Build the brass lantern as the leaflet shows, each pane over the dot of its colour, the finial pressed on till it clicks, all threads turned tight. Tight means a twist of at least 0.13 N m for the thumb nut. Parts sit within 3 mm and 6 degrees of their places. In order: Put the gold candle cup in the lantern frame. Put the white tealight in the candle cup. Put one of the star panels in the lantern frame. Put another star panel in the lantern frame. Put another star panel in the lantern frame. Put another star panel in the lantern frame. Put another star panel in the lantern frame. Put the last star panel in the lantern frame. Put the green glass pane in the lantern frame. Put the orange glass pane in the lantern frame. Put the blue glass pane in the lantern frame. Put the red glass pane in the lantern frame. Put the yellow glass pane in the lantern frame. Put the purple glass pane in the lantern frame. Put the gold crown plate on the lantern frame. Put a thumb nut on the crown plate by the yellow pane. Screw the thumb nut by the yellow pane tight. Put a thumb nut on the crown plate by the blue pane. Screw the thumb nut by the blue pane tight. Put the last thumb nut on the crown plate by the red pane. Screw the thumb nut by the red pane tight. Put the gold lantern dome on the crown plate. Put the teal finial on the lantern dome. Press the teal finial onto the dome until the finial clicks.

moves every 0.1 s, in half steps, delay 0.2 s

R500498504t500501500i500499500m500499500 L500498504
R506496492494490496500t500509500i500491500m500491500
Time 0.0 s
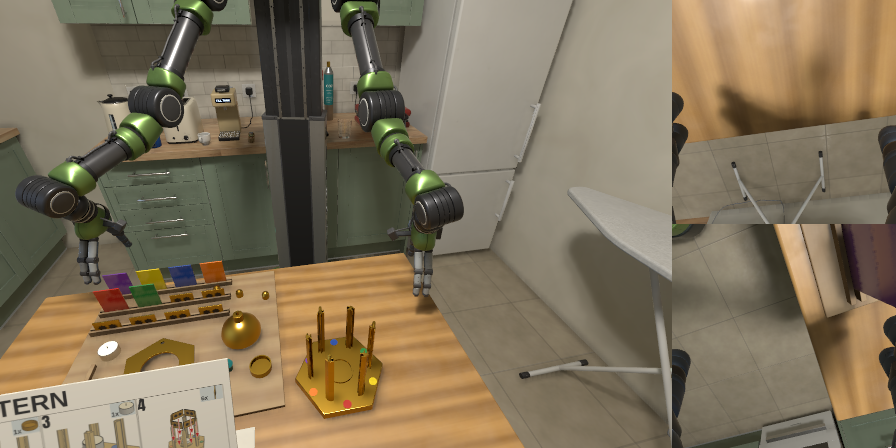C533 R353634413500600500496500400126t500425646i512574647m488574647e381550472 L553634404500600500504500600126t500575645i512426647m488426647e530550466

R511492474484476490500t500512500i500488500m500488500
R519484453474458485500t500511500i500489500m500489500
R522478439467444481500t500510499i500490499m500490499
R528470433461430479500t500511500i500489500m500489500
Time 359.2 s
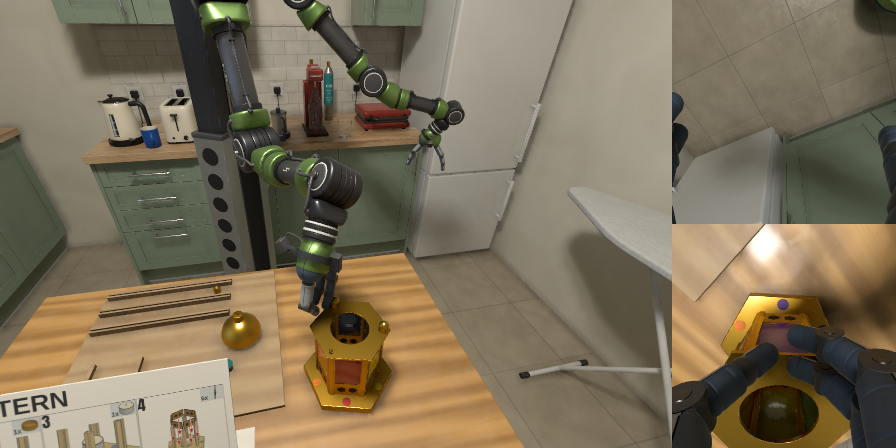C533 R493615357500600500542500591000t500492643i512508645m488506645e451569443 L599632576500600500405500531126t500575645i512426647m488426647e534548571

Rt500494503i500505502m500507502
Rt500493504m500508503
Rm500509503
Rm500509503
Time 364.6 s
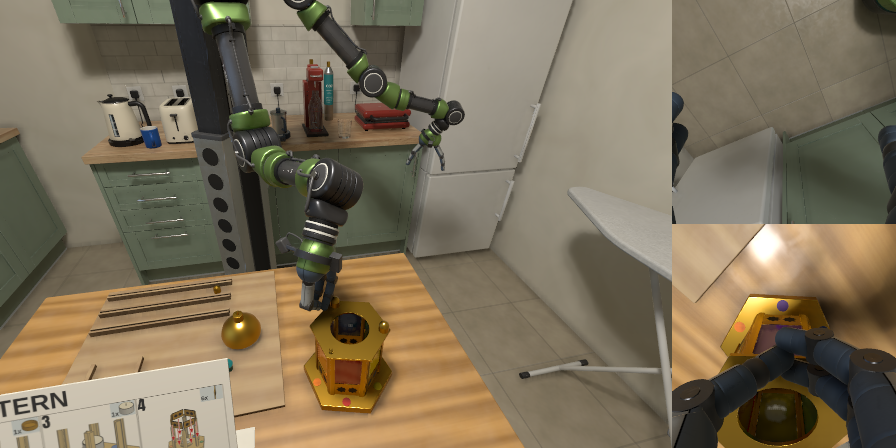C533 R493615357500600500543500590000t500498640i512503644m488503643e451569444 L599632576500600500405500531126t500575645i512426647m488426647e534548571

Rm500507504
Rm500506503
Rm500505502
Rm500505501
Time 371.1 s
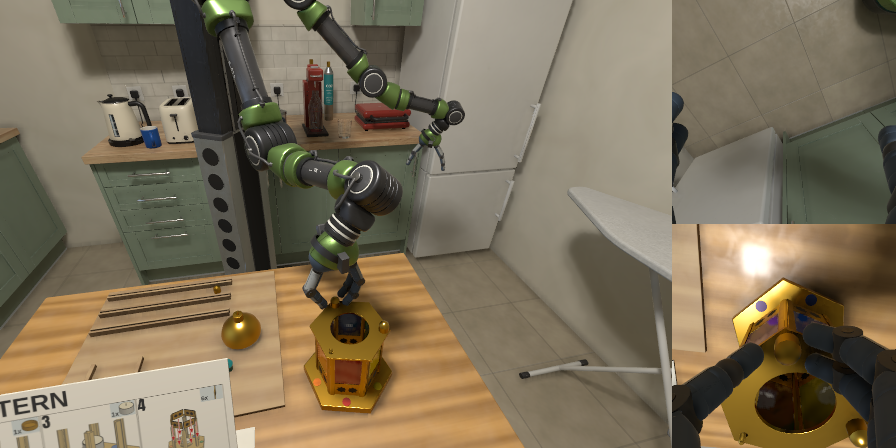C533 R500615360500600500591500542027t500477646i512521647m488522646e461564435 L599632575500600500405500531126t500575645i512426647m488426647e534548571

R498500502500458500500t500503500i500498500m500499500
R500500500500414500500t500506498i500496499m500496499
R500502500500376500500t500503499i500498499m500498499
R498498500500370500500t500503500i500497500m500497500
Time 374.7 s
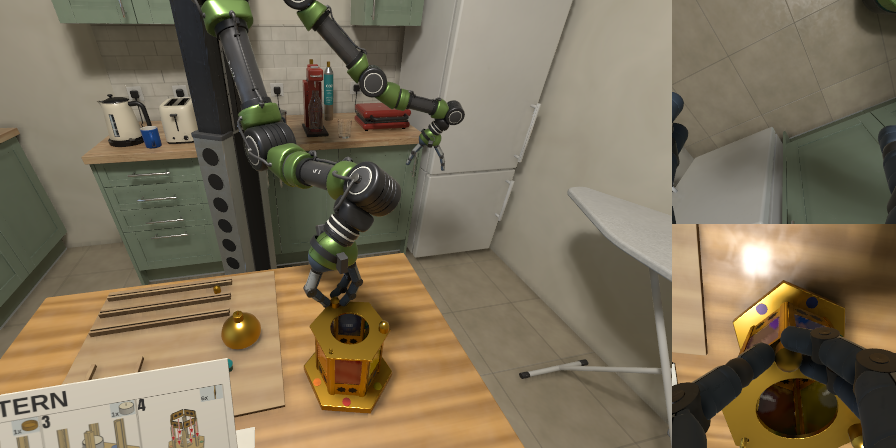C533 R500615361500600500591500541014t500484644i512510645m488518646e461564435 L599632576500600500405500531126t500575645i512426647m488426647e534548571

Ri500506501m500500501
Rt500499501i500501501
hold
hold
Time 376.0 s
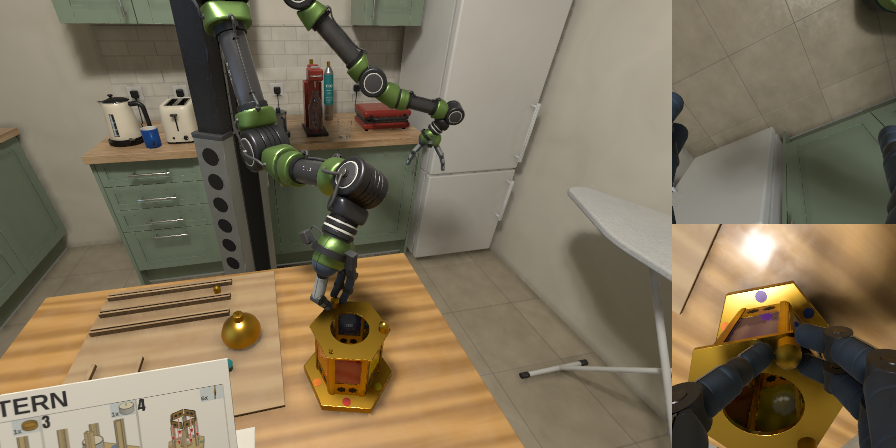C533 R500615360500600500561500579013t500485646i512514647m488515647e456567441 L599632576500600500405500531126t500575645i512426647m488426647e534548571

R498500500500500500500t500515492i500490495m500486494
Rt500523487i500484491m500479490
Rt500517492i500489495m500484494
Rt500515493i500491497
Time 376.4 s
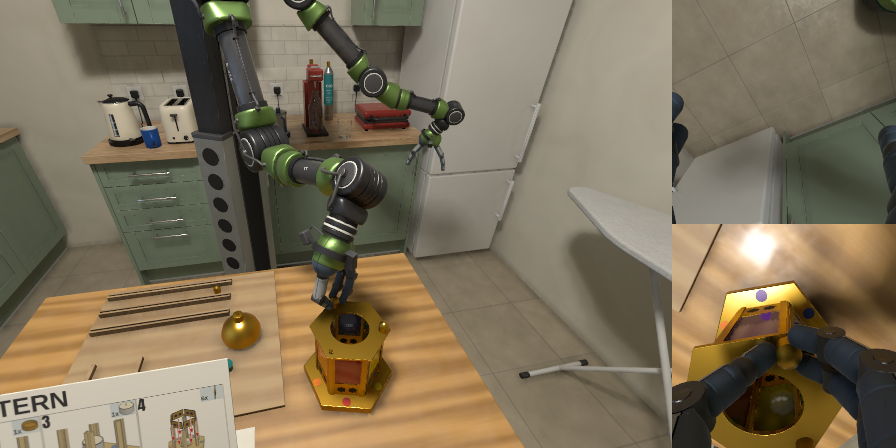C533 R500615360500600500561500579008t500488645i512510646m488514647e456567441 L599632576500600500405500531126t500575645i512426647m488426647e534548571

Rt500517492i500491496m500483493
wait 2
R500498502500526500500t500516492
R498498502500554500500
R498498502500578500500
R498498502500582500500t500518491i500490496m500482493
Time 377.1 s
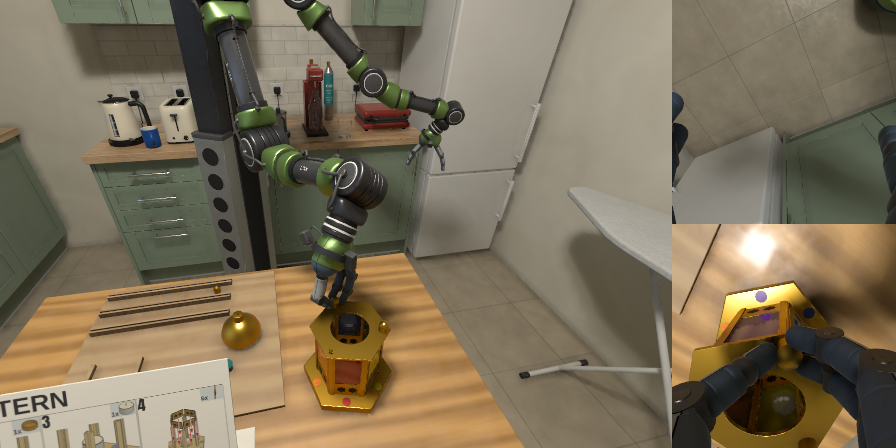C533 R500615360500600500569500572007t500488645i512509645m488514646e457567439 L599632576500600500405500531126t500575645i512426647m488426647e534548571

R498498502500562502500t500521489i500489495m500480492
R500498500500538502500t500517491i500492496m500484493
R500498500t500506497i500498499m500494498
R498498502500506500500t500499500i500503500m500501500
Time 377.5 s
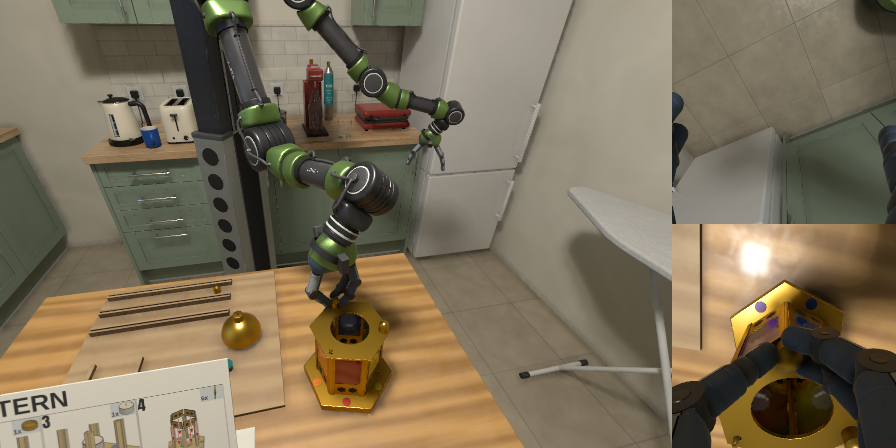C533 R500615361500600500590500543005t500488644i512506644m488514646e461564435 L599632576500600500405500531126t500575645i512426647m488426647e534548571

Rt500498500i500504500m500502500
R498498502t500497500i500505500m500503500
R498498502t500496500i500506501m500503500
Rt500494500i500510501m500504500
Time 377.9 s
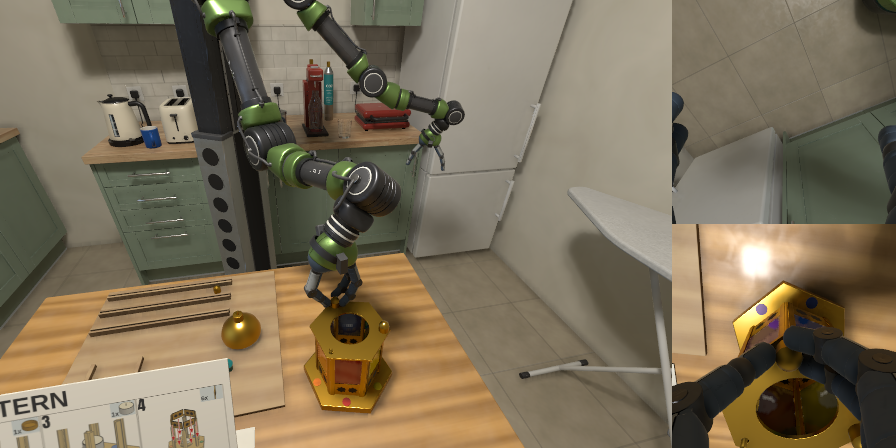C533 R500615361500600500591500541011t500485645i512510644m488517646e461564435 L599632576500600500405500531126t500575645i512426647m488426647e534548571

Rt500495501i500511502m500502500
Ri500506501
hold
hold
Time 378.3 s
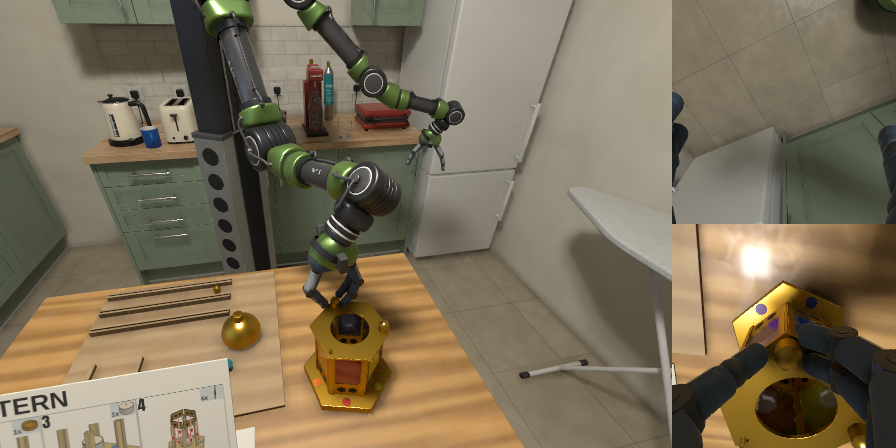C533 R500615361500600500591500541023t500480645i512519646m488520646e461564435 L599632576500600500405500531126t500575645i512426647m488426647e534548571

R490470498492504496500
R480446491482512488500t500499500i500501500m500501500
R449438471459532475500
R417452450445556463500
R386474431443576459500t500499500
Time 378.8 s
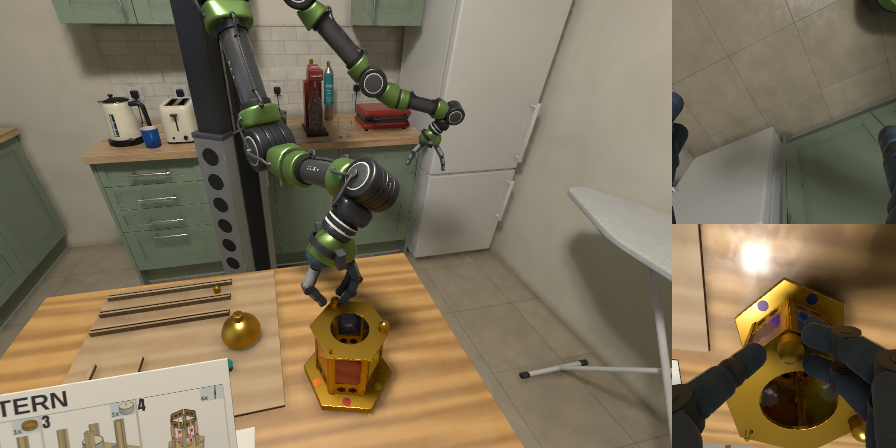C533 R499611360503600495593499538024t500479646i512520646m488520646e458566437 L599632575500600500405500531126t500575645i512426647m488426647e534548571

R368488421455590459500
R360502418469598461500
R356512420479604461500
R352520428487608458500
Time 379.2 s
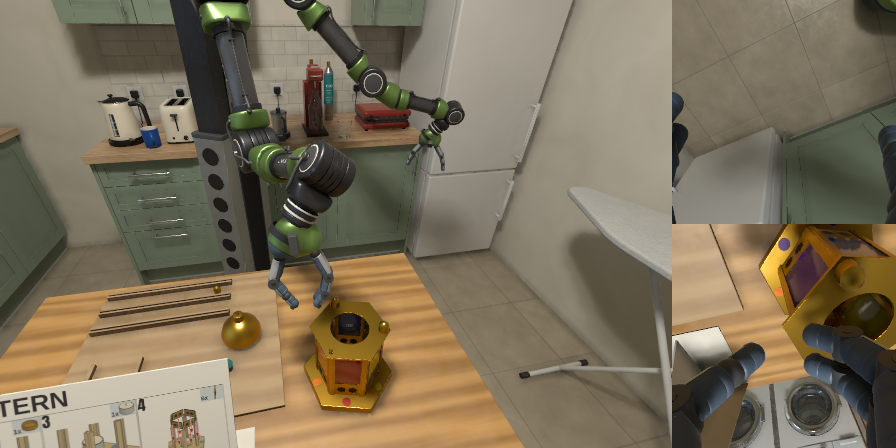C533 R485606350515593466599486507026t500478646i512521646m488521647e449569442 L599632576500600500405500531126t500575645i512426647m488426647e534548571

R348524438493612456500
R347528458497616452500
R349534478501620448500
R358540508501622444500
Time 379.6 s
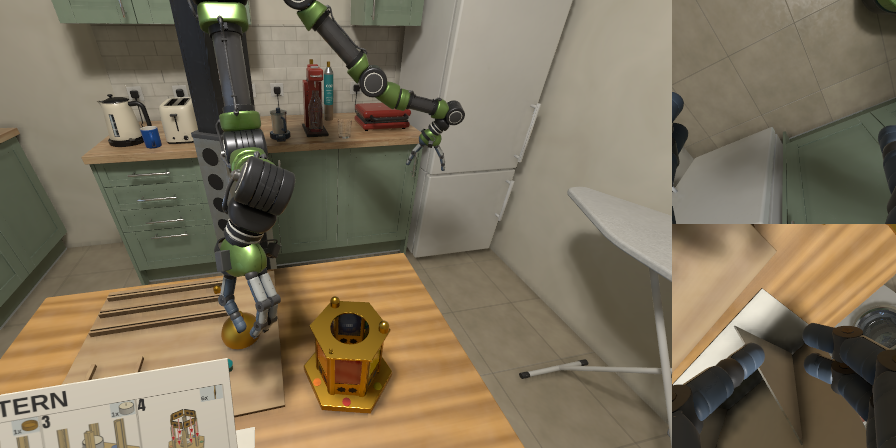C533 R459609336510586449577461449026t500478646i512521646m488521647e442569437 L599632575500600500405500531126t500575645i512426647m488426647e534548571

R371544533500622442500
R388550569500620440500
R405554597500618440500
R425554624502612442500
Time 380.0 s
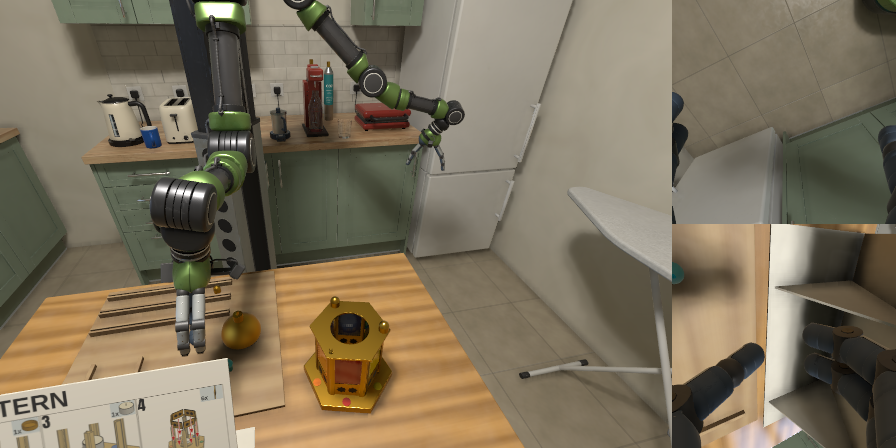C533 R437616337501584446515446417026t500478646i512521646m488521647e435570440 L599632575500600500405500531126t500575645i512426647m488426647e534548571

R442552642507604446500
R460550653511596452500
R474548657515588458500
R486546658521580461500
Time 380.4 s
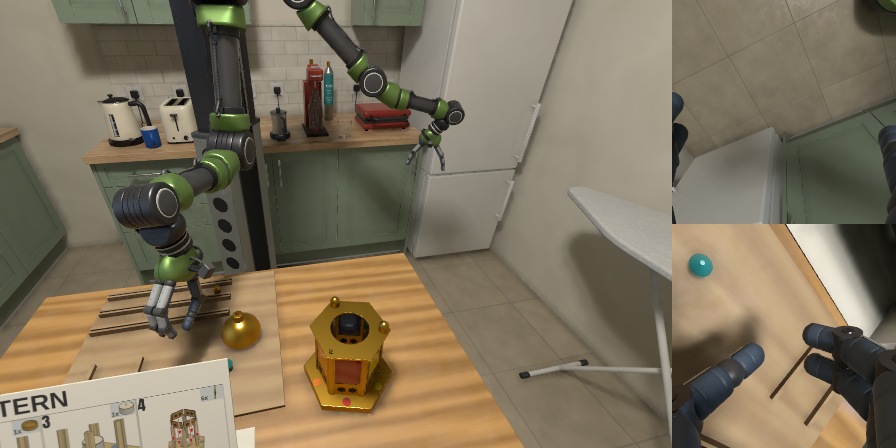C533 R424624356495586449449454427026t500478646i512521646m488521647e433573459 L599632575500600500405500531126t500575645i512426647m488426647e534548571

R494546656527574465500
R502546654539568469500
R506546648551564473500
R507544624559552478500
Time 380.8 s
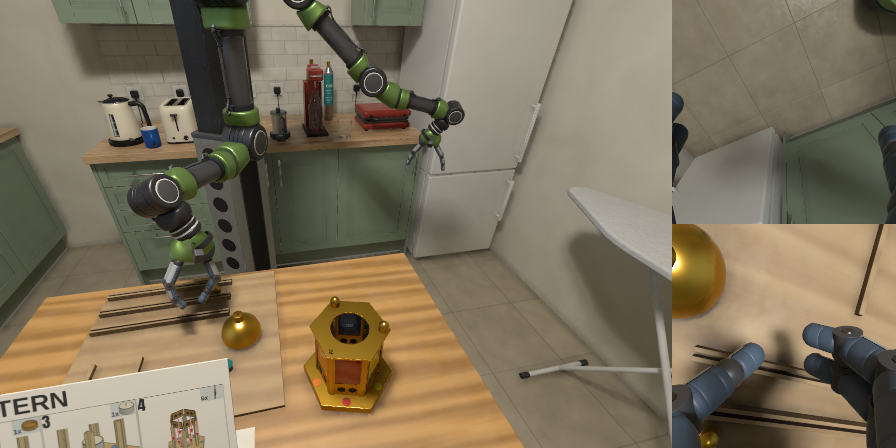C533 R422632381494592462415475454026t500478646i512521646m488521646e438573477 L599632576500600500405500531126t500575645i512426647m488426647e534548571

R504538592560538482500
R501528554544522489500
R499514526
R498506508510504498500
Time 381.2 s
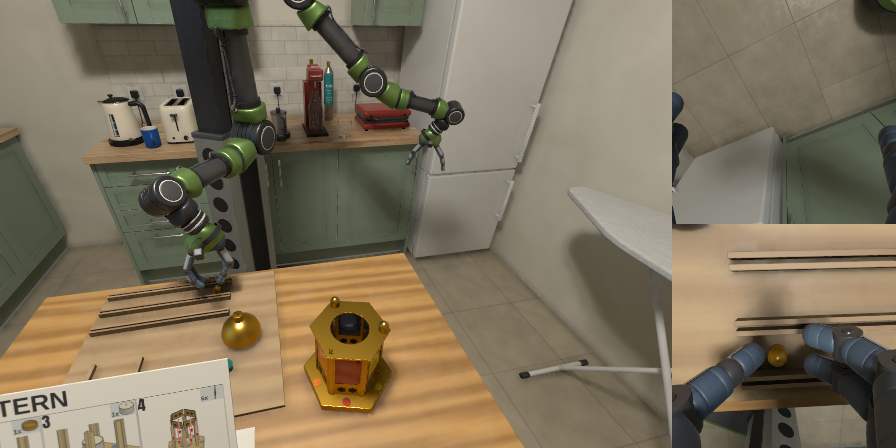C533 R423639401499600493403497476026t500478646i512521646m488521646e440573479 L599632576500600500405500531126t500575645i512426647m488426647e534548571

hold
hold
hold
R500514500
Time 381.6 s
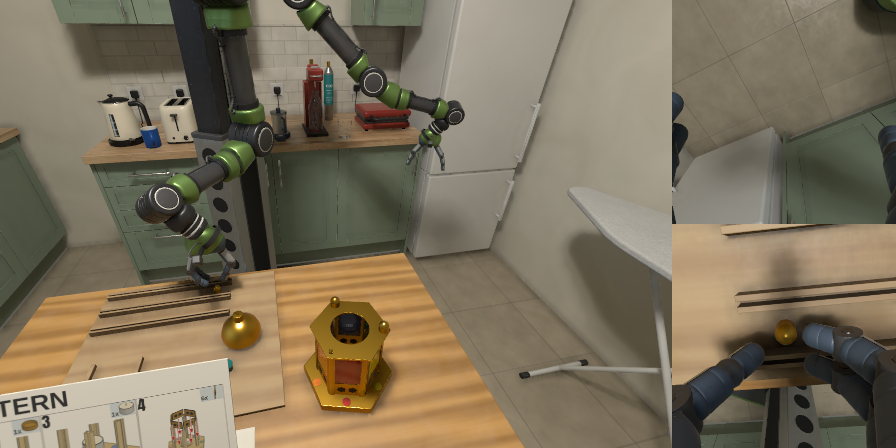C533 R423640403500600500402500479026t500478646i512521646m488521646e439573477 L599632576500600500405500531126t500575645i512426647m488426647e534548571

R500530500
R500538500
R498538500
R498534500
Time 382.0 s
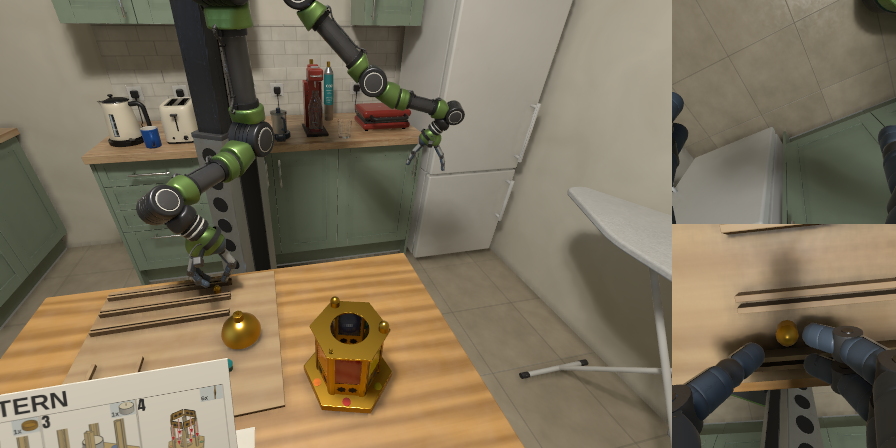C533 R424643403500600500402500479026t500478646i512521646m488521646e439573477 L599632576500600500405500531126t500575645i512426647m488426647e534548571

R498530500
R498520500
hold
R498504500
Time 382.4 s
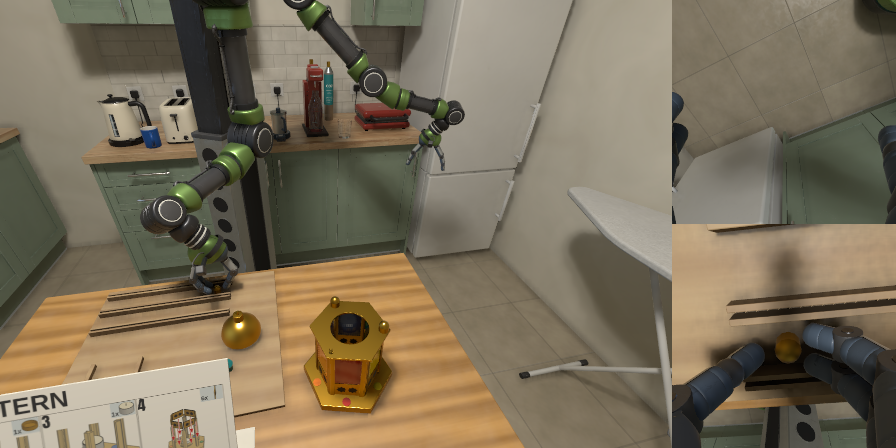C533 R424648403500600500402500479026t500478646i512521646m488521646e439573476 L599632576500600500405500531126t500575645i512426647m488426647e534548571

Rt500504500i500497500m500496500
Rt500505500i500496500m500495500
Rt500505500
Rt500506500i500496501m500495500
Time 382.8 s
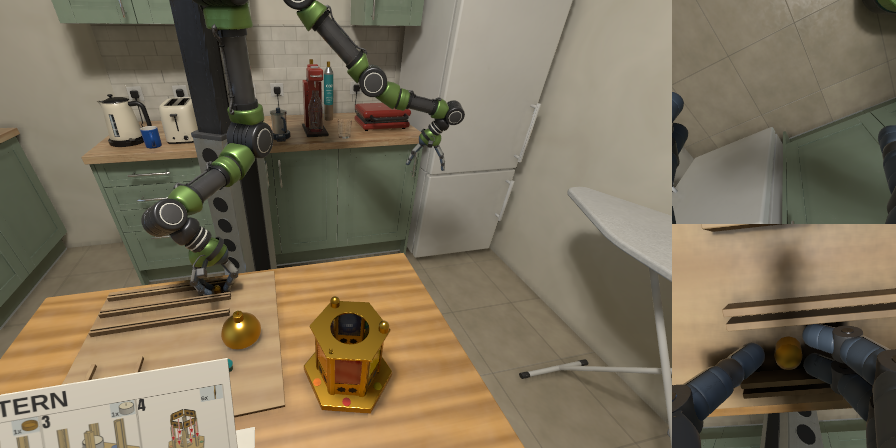C533 R424649403500600500402500479025t500478646i512521646m488520646e439573476 L599632576500600500405500531126t500575645i512426647m488426647e534548571

Rt500506500i500496501m500495500
Rt500506499i500496500m500495500
Rt500507499i500494500m500495500
Rt500505498i500497499m500497499
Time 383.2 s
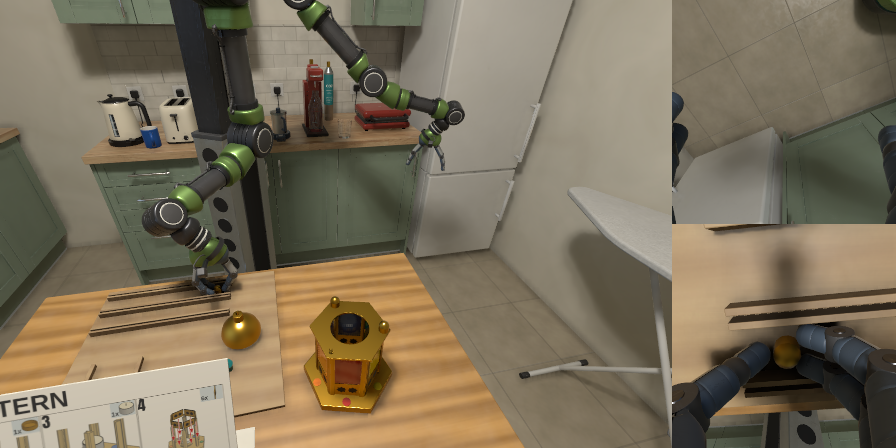C533 R424649403500600500402500479015t500483646i512515647m488514647e439573476 L599632576500600500405500531126t500575645i512426647m488426647e534548571

Rt500511496i500493497m500493497
Rt500516492i500489494m500488494
Rt500516492i500489495m500487494
Rt500515493i500488495m500486494
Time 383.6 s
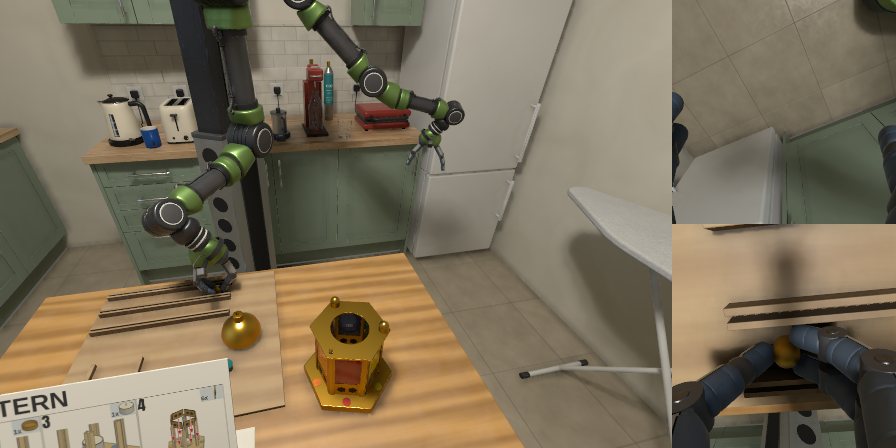C533 R424649403500600500402500479009t500486645i512512646m488512647e439573476 L599632576500600500405500531126t500575645i512426647m488426647e534548571

hold
Rt500514494
hold
hold
R498476488486490502500
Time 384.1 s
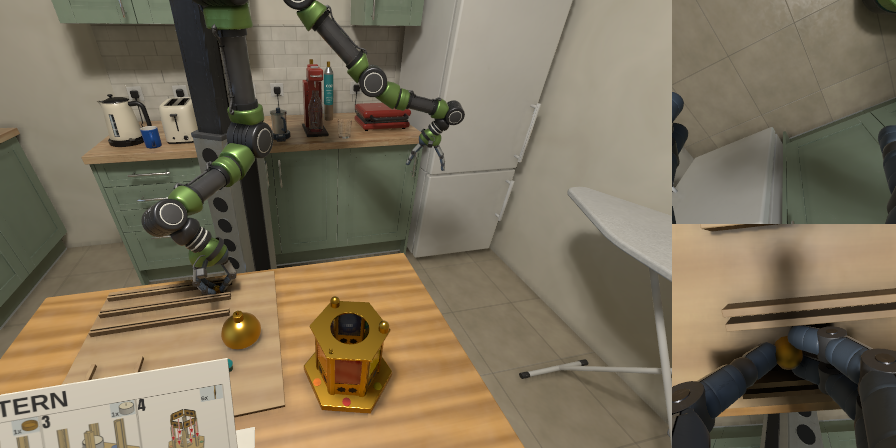C533 R424649403500600500402500479007t500488644i512511646m488512646e439573476 L599632576500600500405500531126t500575645i512426647m488426647e534548571

R495452472472478507500
R494438440450452517500
R494438406437428526500
R499444380443402536500
R502446364455388541500
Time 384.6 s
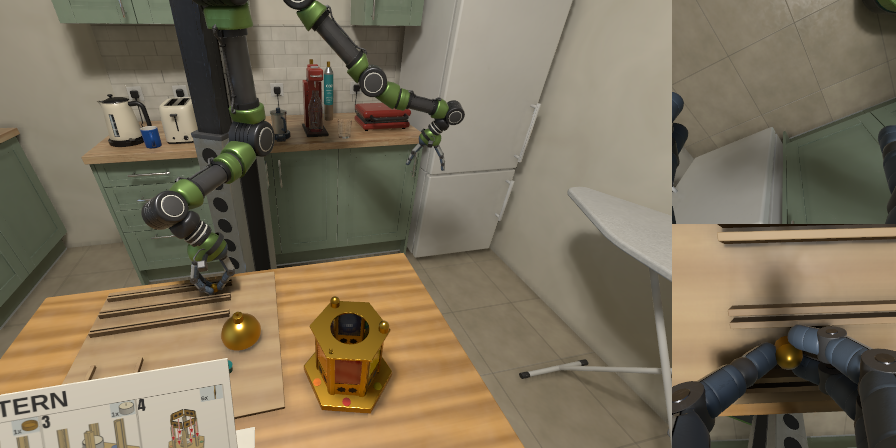C533 R423644399497599488405494470007t500488644i512511646m488512646e440573479 L599632576500600500405500531126t500575645i512426647m488426647e534548571

R510446356473378549500
R516450356487376552500
R526450363497376554500
R535452373503376556500
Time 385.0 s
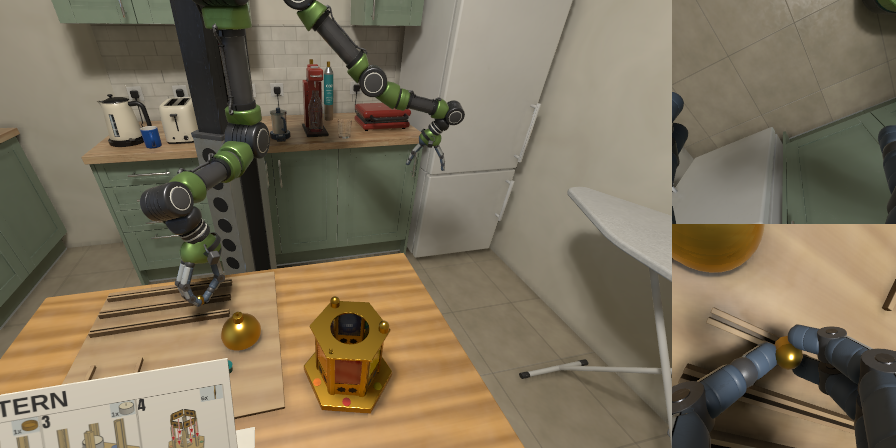C533 R424634375494590457447460425007t500488644i512511646m488512646e435574468 L599632576500600500405500531126t500575645i512426647m488426647e534548571

R545452385503376556500
R551454397505376556500
R560454406505376556500
R566456416509374554500
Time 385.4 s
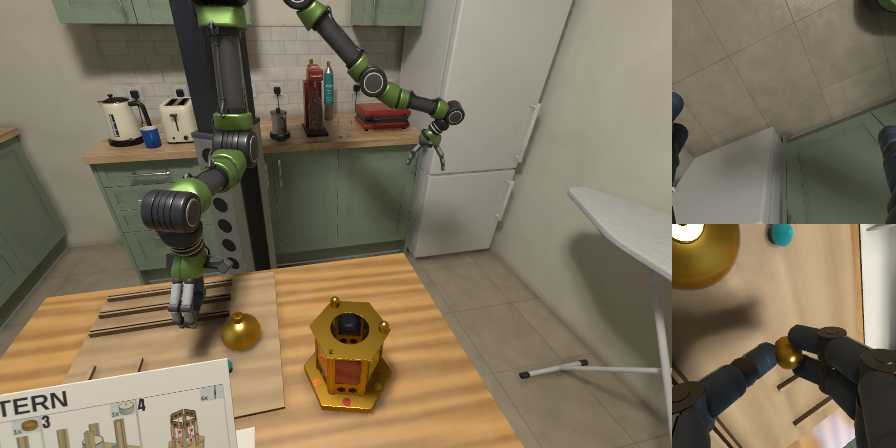C533 R430627355498589454519455413007t500488644i512511646m488512646e435572450 L599632575500600500405500531126t500575645i512426647m488426647e534548571

R574458426513374552500t500513495m500485494
R578460434521374549500
R585462444529374543500
R589464452539376539500
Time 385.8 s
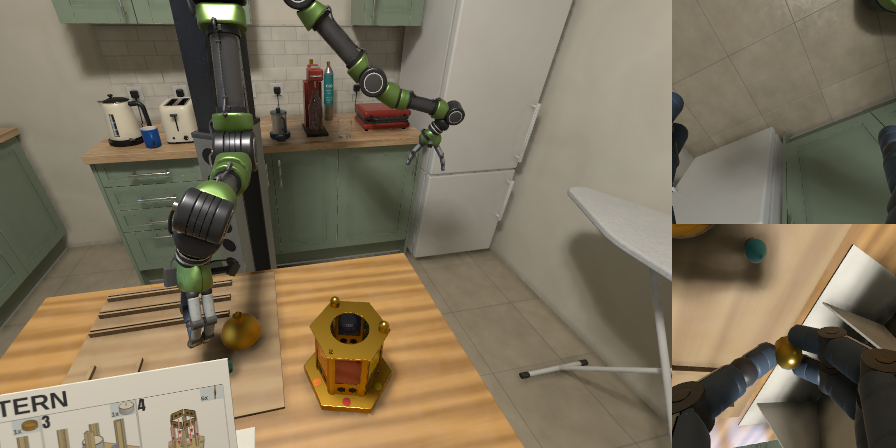C533 R441620341502591458580474447007t500488644i512511646m488512646e440569439 L599632575500600500405500531126t500575645i512426647m488426647e534548571

R593466460543376533500
R599466467543374529500
R605468475539370523500
R614468483531368519500
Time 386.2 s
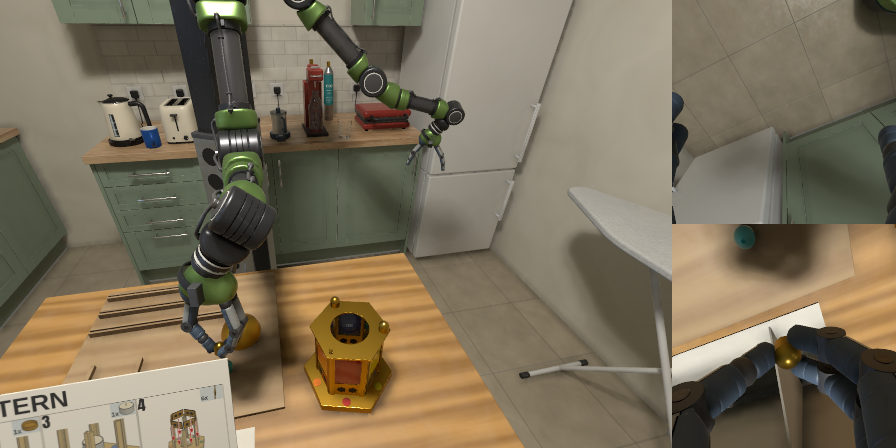C533 R455615334504598480600498509007t500487645i512511646m488511646e447564428 L599632575500600500405500531126t500575645i512426647m488426647e534548571

R620470493518366514500
R628472501510364508500
R634476508504364502500
R634482514502368500500
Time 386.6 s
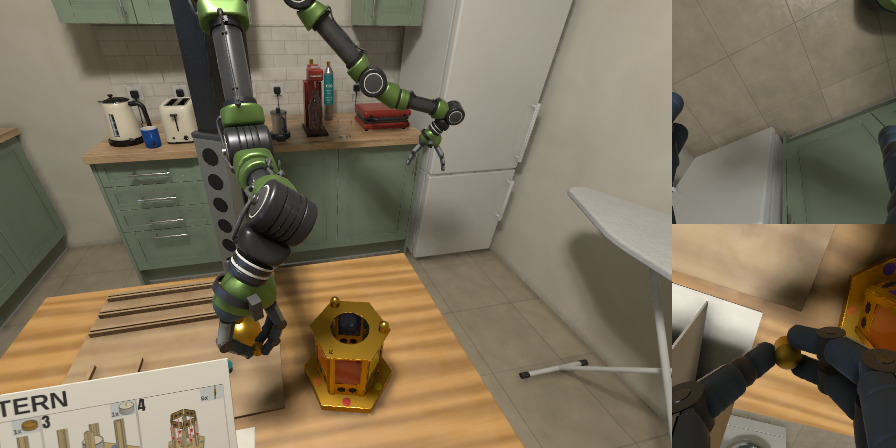C533 R474611331500600499569501573007t500487645i512511646m488511646e453562425 L599632575500600500405500531126t500575645i512426647m488426647e534548571

R620492517500384498500
R598502517498408498500
R562504514498440498500
R530504509
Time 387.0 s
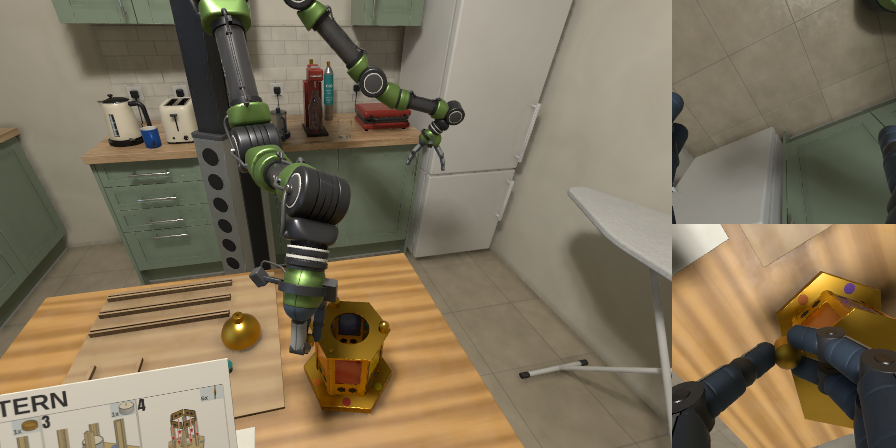C533 R494608333499600500506500600007t500487645i512511646m488511646e456562427 L599632576500600500405500531126t500575645i512426647m488426647e534548571

hold
hold
R498498502500500498500
hold
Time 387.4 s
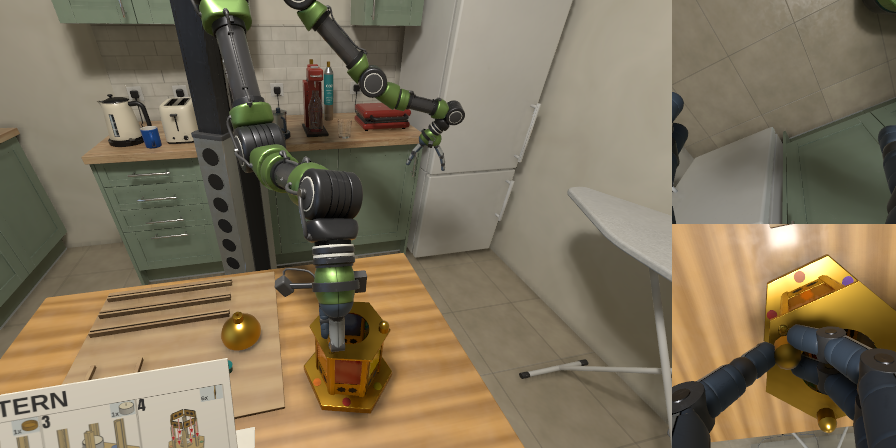C533 R500609334499600500487500599007t500487645i512511646m488511646e456562427 L599632575500600500405500531126t500575645i512426647m488426647e534548571

R498502500502500498500
R494508498508500498500
R492514496510500498500
R490516494512500498500
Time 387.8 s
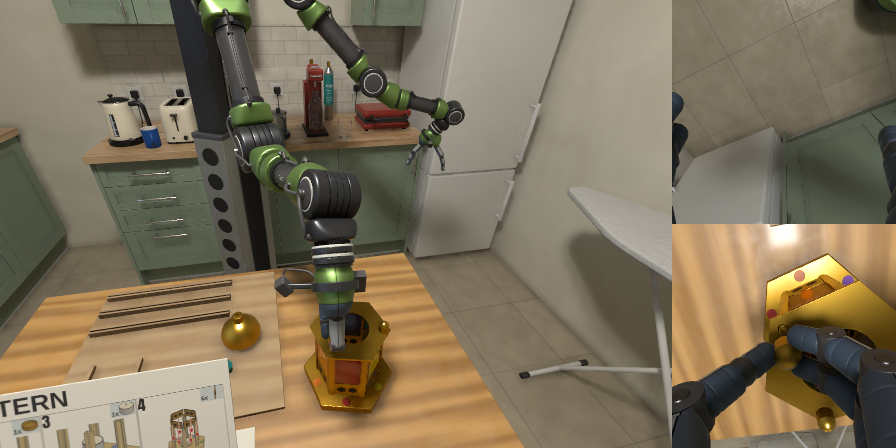C533 R500609334500600500487500599007t500487645i512511646m488511646e456562427 L599632575500600500405500531126t500575645i512426647m488426647e534548571

R492516496
R494510498
R496508500
R498508502
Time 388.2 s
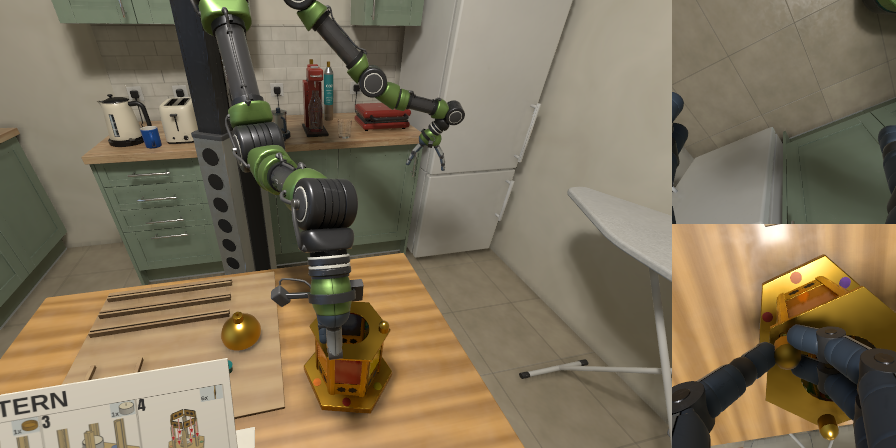C533 R499612333501600506487494599007t500487645i512511646m488511646e456561424 L599632575500600500405500531126t500575645i512426647m488426647e534548571

R498508502i500490496m500485493
R498508502
R498506502500524500500
R496504504500566500500
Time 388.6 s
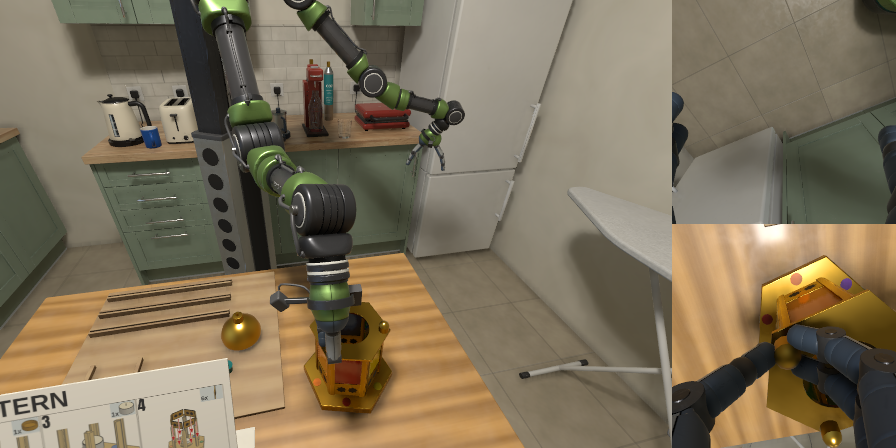C533 R499614333501600506487494599007t500487645i512511646m488511646e456561424 L599632575500600500405500531126t500575645i512426647m488426647e534548571

R496502504500606500500
R496500504500632500500
R496500504500642500500
R496500504500646502500
